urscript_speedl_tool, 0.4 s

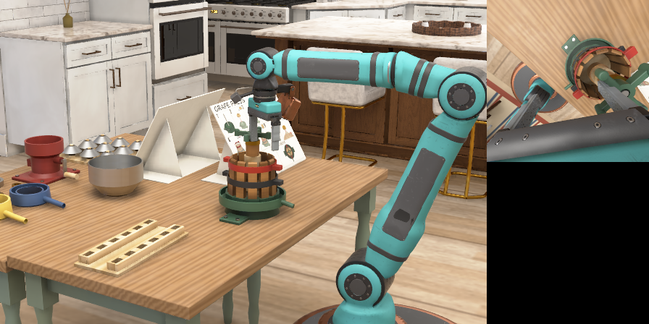R 60 559 2137, 0 100 0, -48 0 88, 110. Camera 798, 0 28 96, 100 0 0

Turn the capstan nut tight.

speedl(in_tool([0.016, 0.013, -0.002, 0.00, -0.01, -0.01]), a=5)
rq_move(1)
